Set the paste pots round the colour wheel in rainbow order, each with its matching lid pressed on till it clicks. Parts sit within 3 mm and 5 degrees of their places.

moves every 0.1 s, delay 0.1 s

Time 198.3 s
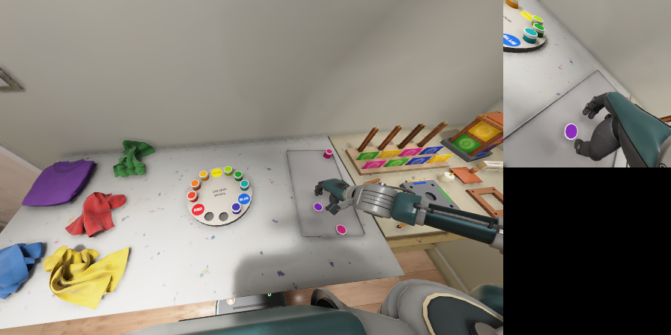C552 R563648321500600500473500596047t515516624i524578626m507578626r490540566l478539560e620556249

R499527500
R499522499
R499514499
R499506499501500499500
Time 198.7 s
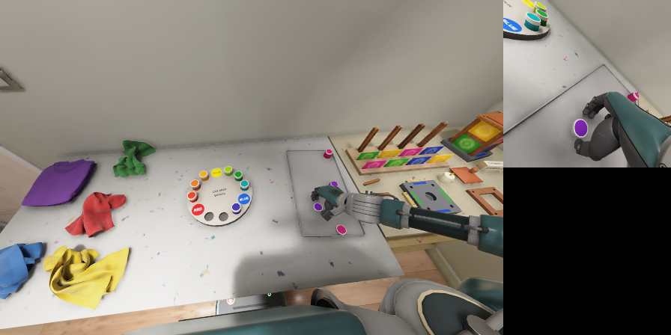C552 R563658321499600500473500596047t515516624i524578626m507578626r490540566l478539560e619559254

hold
hold
hold
R500500499t500505501i500494500m499494500
R500501499t500510501i500489500m499489500
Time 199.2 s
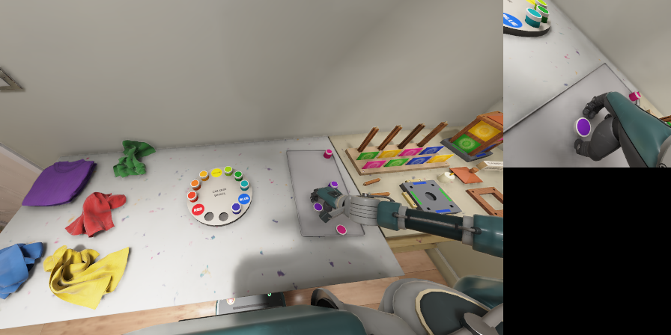C552 R563659321500600500473500596047t515516624i524578626m507578626r490540566l478539560e619560254

Rt500509499i500495499m500495499r500500499l500500499
Rt500501500i500498500m500498500r500501500l501500500
Rt500503499i500497499m500498499
Rt501514497i499489498m500491498r500500499l500500499
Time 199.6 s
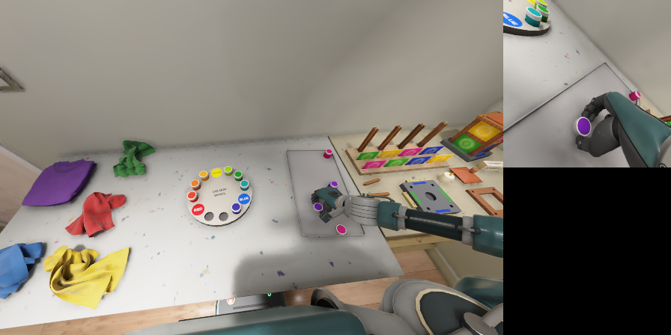C552 R564659321500600500473500596033t515523624i524571626m506571625r490540566l479539559e619560254

R499500499t503528491i498483496m500485495r500500497l500500497
R499499499t504536486i498481494m499484493l501500497
R499492499t504533488i498483495m499487495r500500497l501501497
R499483500t503529490i498484495r500500497
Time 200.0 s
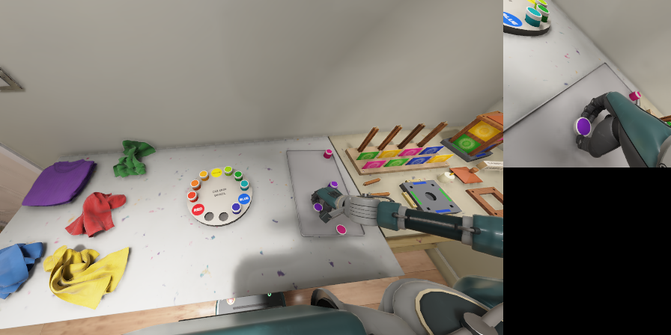C552 R563659321500600500473500596028t515525624i525568625m506567624r490540563l479539557e619559254

R500469499t503526492i497486496m500490496l500500498
R501459500t502521494i498488497m501492497r500500497l500500498
R508459509t502517496i498490498m501494499l500500498
R517467519t502514497i498492498m500495499r500501497l500501498
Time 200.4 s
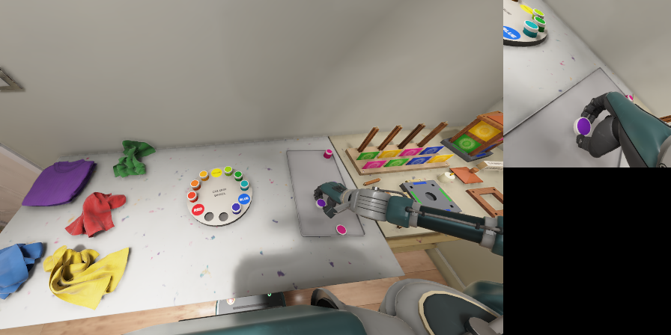C552 R564645322500600501473500596028t515525624i524569625m506567624r490540560l479540554e621554246

R526479528t502512497i498493498m500496499l500501498
R530489533t501510498i499494499m500496499r500501498
R531496535r499501498l500501499
R529498533t501513497i499492498m500495498l500501499
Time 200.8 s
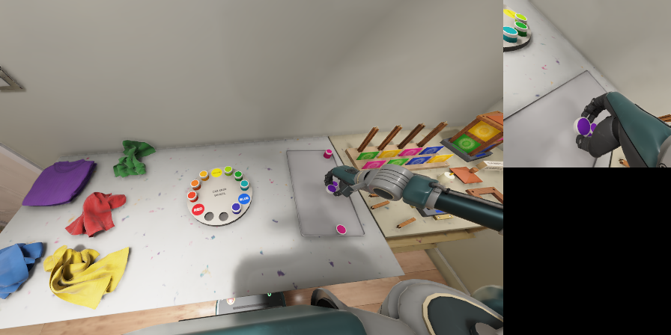C552 R577638337500600500473500596030t515524624i524569626m506568625r490541557l478541552e620554247

R522499525500500500500r499501499
R514499516r500502499
R507499506t502514497i499492498
R501499501t502516496i498491498m500494498
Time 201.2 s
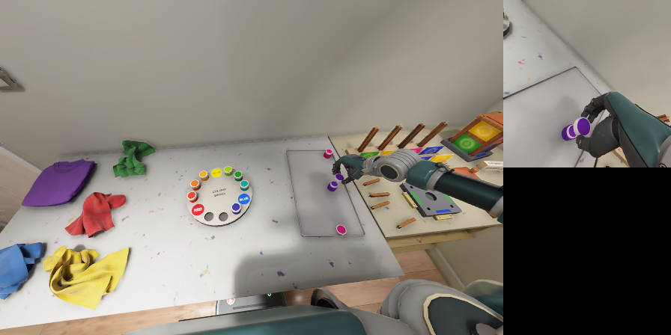C552 R584638344500600500473500596029t515524624i524569625m506568625r490543556l478542551e620555251

Rt502517496
hold
R499501499i499490498
R498509499500500498500t502516496
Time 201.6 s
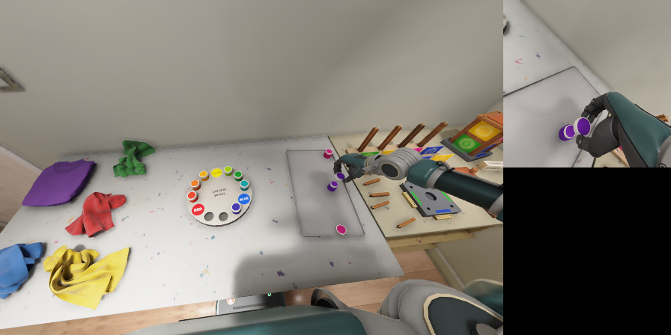C552 R585638345500600500473500596029t515524624i523569625m506568625r490543556l478542551e620556251

R498518499499500497500
R498525500499500497500
R498525500499500497500t502515497i498491498
R498520499500500497500t502514497m500495499
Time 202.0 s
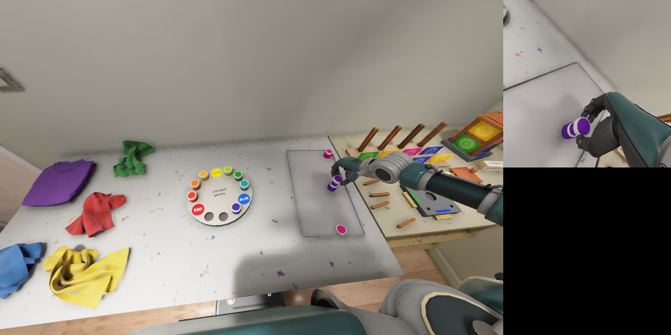C552 R585646345504600499473502596029t515524624i524569626m506568625r490543556l478542551e619558256

R499513499
R499509499t501513497
R499507499i499492498
R499504499t501512497
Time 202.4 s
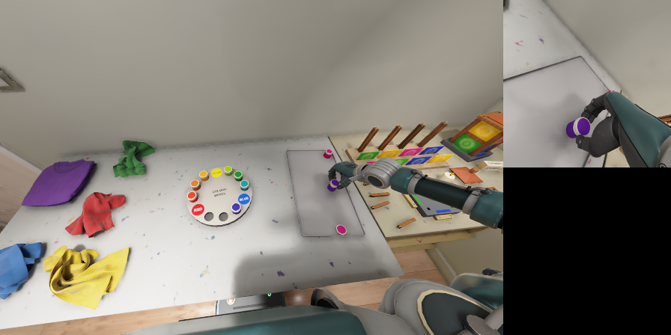C552 R584652345506600499473503596029t515524624i523569626m506568625r490543556l478542551e618560258

Rm500496498
hold
R499501498t501515497i499492498m500495498
Rt501513498i499493499m500496499
R499500498t500504500i500498500m500499500
Rt500499500i500501500m500501500
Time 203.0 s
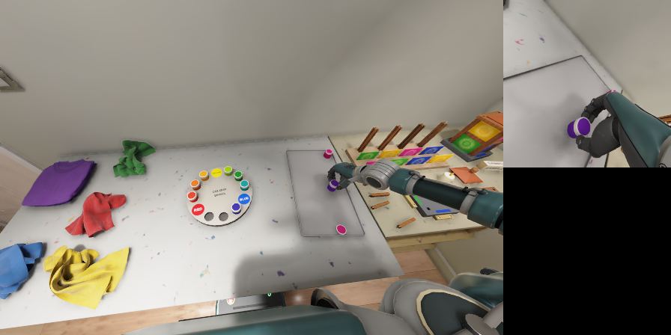C552 R585652345506600499473502596031t515523625i524569626m506568625r490543556l478542551e618560258

R499501498500500501500t500498500i500501500m500501500
R500503498500500502500t500498500i500502500m500502500
R500507498501500503500t501498500i500503500m500503500
R500509498501500504500t500495500i500507500m500507501r500499501l500499501
R499506498t500496500i500505500r500499502
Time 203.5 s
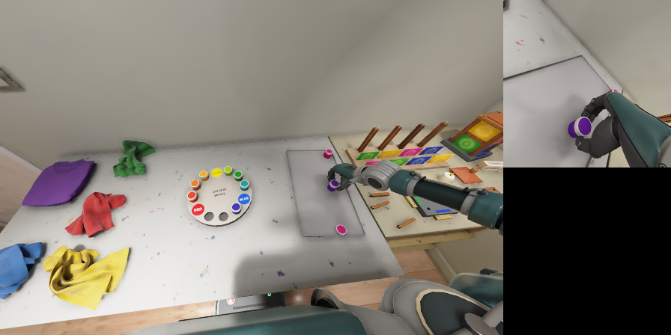C552 R585654345502600500473501596036t515521625i524572626m506571625r490543556l478542551e618561258

Rm500504500r500498506l501498505
Rr500499504l501499504
Rr500499506l501498504
Rr500499505l500500504
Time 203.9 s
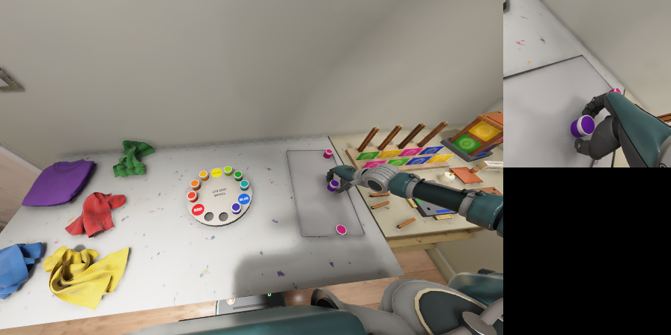C552 R585655345500600500473500596044t515517625i524576626m506576625r490541561l479540555e618561258

Rl500500504
Rt500506500i500494500m500495501r500500503
R499500499m500490501r500500501
Ri500493500m500495500
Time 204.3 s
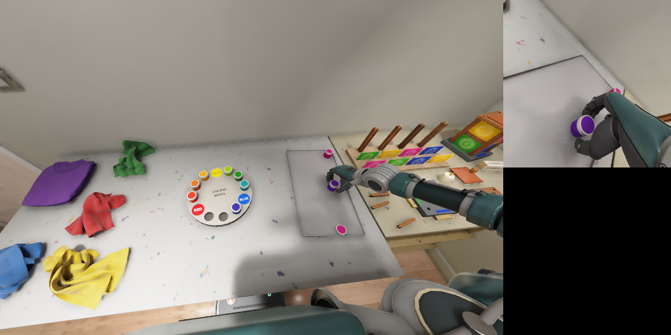C552 R585655345500600500473500596039t515520625i524573626m506574626r490540566l478539559e618561258

Rt500505500i500494500m500495500
Rt500505500
Rt501506499i499496499m500496499
R498495498t502518495i498490497m500491496r500500498l501500498
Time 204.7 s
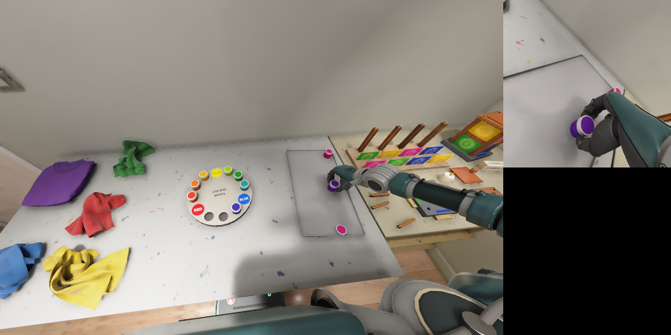C552 R585655345500600500473500596030t515523625i524569626m506567626r490540566l478539560e618561258

R498487498t503525492i498486496m500488495r500500497
R498472499t502517495i499490497m500493497l501500497
R498457499t501512497i499492498m500495498r500500497
R488454495t501510497i499493498m500496498r500500497l501500498
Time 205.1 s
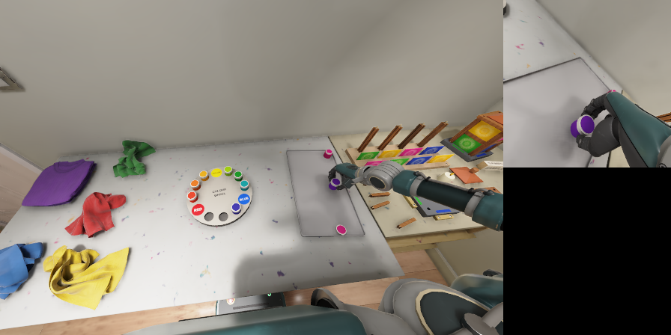C552 R584647345501600500473500596027t515525624i524568626m506566625r490540563l479539557e619557253

R471462490500499501500m500496499r500500497l500500498
R457476487t501513497i499493498r500500497l500500498
R449490486500499500500t502515497i499492498m500495499l500500498
R445499485t502517496i498491498m499494498r500501497l500501498
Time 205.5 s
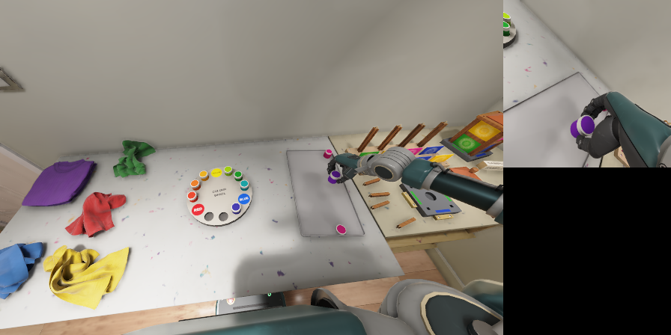C552 R572634341500600500473500596028t515524624i524568625m506566625r490540560l479539554e620556253

R445502484500499500500t502519495i498489497m499492497l500501498
R446503483500498500500t502521495m500491497l500501498
R445503483t502523493i498486496m500490496r499501498e492512527
R445503484500499500500t502522494l500501499
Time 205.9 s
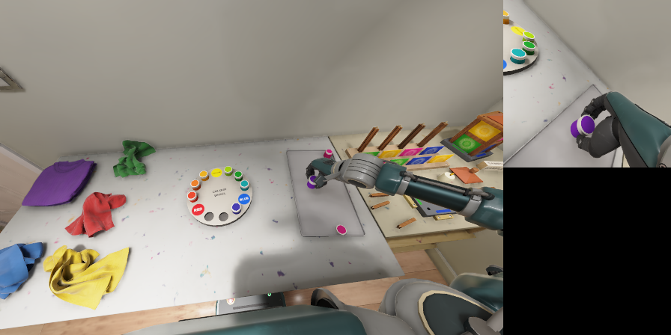C552 R546635334500600500471500596027t515525624i524568625m506566625r490541557l479541552e617561262

R445502485500499500500t502521494i498487497m500491497r499501499
R446502484t502519495i499488497r500502499
R446502483500498500500t502517496i499490498m500493498
R445503483t502512498i499492498m500495499e472523540
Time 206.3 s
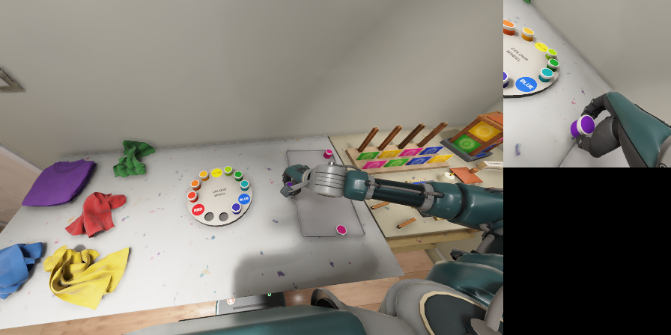C552 R526636328500600500470500595027t515525624i524568626m506566625r490543556l478541551e609571278

R445503484t502511498m500496499
R446502484500499500500
R446502483t501509498i499494499m500497499
R446502483500498500500e452524533
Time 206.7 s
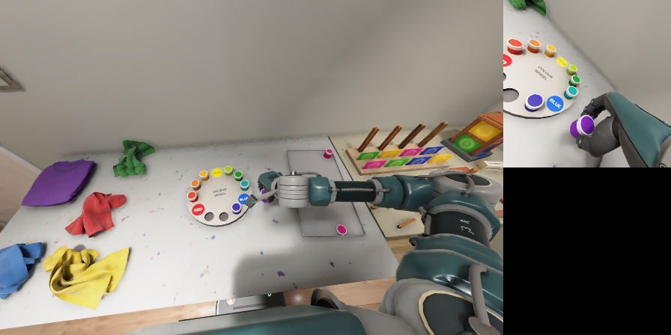C552 R504637321500600500468500595028t515524624i524568626m506566625r490543556l478541551e592582295

R445502484t501508499e448522531
R446502484r500500501e445521526
R447503484500499500500m500498499e444519521
R455502486t501508498i499495498r500499501l500500501e452514514
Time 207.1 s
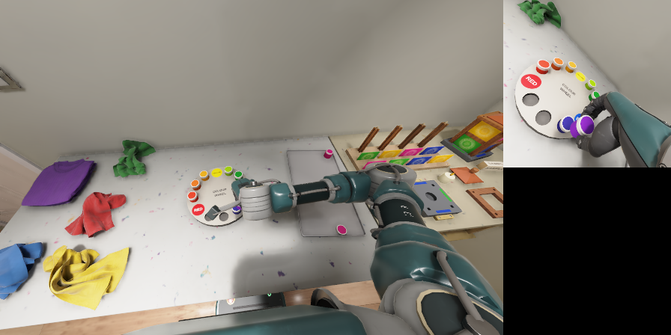C552 R478638314500600500466500594029t515523625i524568626m506566625r490543556l478541551e569591307

R467501489t501507499i499496499r500499501
R481501493t501506499m500499500r500499502l501499502
Rt501509498i499494499m500497499
R499500499t501510498r499500500l501500500
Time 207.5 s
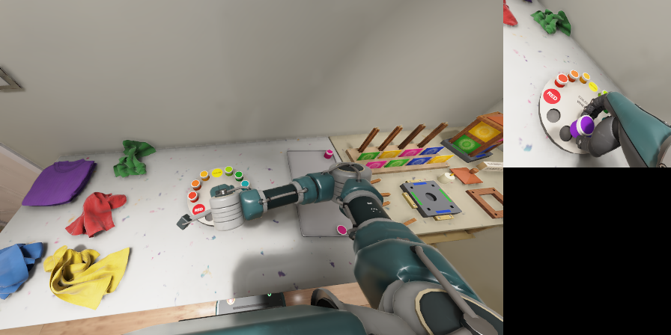C552 R469639311500600500466500594029t515523625i524568626m506567625r490542558l478541553e559594309

Rr500501498l500501499
Rt501509498
R499505499l500501499
R499515498
